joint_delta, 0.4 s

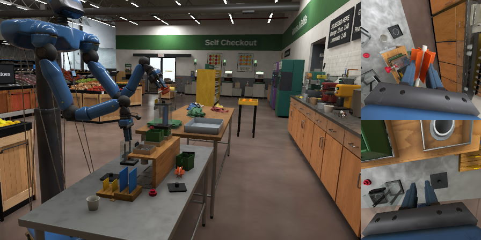R joints -15 14 96 1 -104 -168, 526 -93 227, 10 4 -99, 5 -100 -4, 23. L joints 5 31 121 3 -112 -117, 623 250 519, 64 0 -77, 70 -41 58, 30. Torso joints 773. Base. Camera 1231 -1536 634, -26 95 -18, 96 26 3

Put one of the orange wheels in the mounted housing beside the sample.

R499500500500500500500 L398549435496496423470 B500500500
